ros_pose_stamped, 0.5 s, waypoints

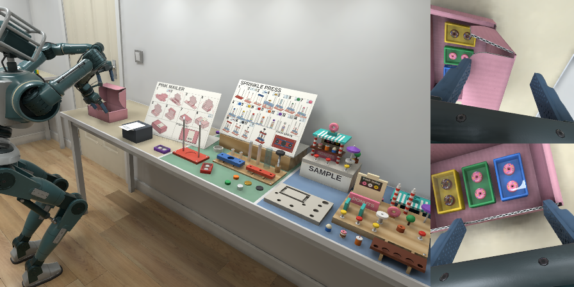R 442 41 74, 51 7 -86, 14 -99 0, 102. L 557 165 208, 21 3 -98, 97 15 21, 78. Base. Camera -307 -1607 600, 68 62 -39, 69 -72 7
right_pose: {position: {x: 0.4418, y: 0.0407, z: 0.0745}, orientation: {x: -0.962, y: -0.066, z: -0.265, w: 0.020}}
right_gripper: {position: 0.1016}
left_pose: {position: {x: 0.5573, y: 0.1646, z: 0.2083}, orientation: {x: 0.647, y: 0.755, z: 0.077, w: 0.070}}
left_gripper: {position: 0.0782}
base: {forward: 0.0000, left: 0.0000, turn_left: 0.000}

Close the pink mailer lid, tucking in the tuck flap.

right_pose: {position: {x: 0.4421, y: 0.0407, z: 0.0616}, orientation: {x: -0.965, y: -0.070, z: -0.252, w: 0.021}}
right_gripper: {position: 0.1020}
left_pose: {position: {x: 0.5587, y: 0.1636, z: 0.1875}, orientation: {x: 0.649, y: 0.756, z: 0.058, w: 0.056}}
left_gripper: {position: 0.0519}
